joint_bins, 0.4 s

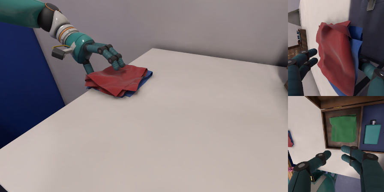R joints 117 79 -104 87 129 -77 115, 492 -292 229, 1 30 -95, -1 -95 -30, 22, tips 0 -20 146, 12 19 146, -12 20 147. L joints 52 70 -59 73 143 -69 -100, 467 280 9, -2 -82 -58, 0 58 -82, 84, tips 0 51 146, 12 -50 146, -12 -50 147. Torso joints 481. Base. Head 26 35. Camera 187 38 192, 73 36 -58, 44 -90 0

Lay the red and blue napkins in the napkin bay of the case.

128 128 128 128 128 128 128 44 128 128 128 128 128 128 128 128 128 128 128 128 127 128 127 127 120 128 117 128 128 138 127 128 138 128 128 128 128 128 128 128
